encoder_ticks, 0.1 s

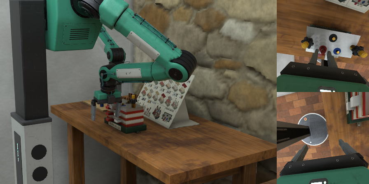R joints 48 32 -116 130 -153 72 22, 198 -65 946, -1 19 -98, 100 0 -1, 110. L joints 71 37 -117 122 53 -68 96, 370 138 982, 2 1 -100, 0 -100 -1, 30. Torso joints 897. Base. Camera -639 -1700 1457, 51 83 -21, 85 -53 0
2590,2413,724,3529,306,2873,2299,110,2856,2468,719,3432,2656,1269,3139,30,897,0,0,2048

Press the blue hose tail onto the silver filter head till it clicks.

2590,2413,724,3529,306,2873,2299,110,2887,2488,738,3473,2689,1243,3134,30,897,0,0,2048
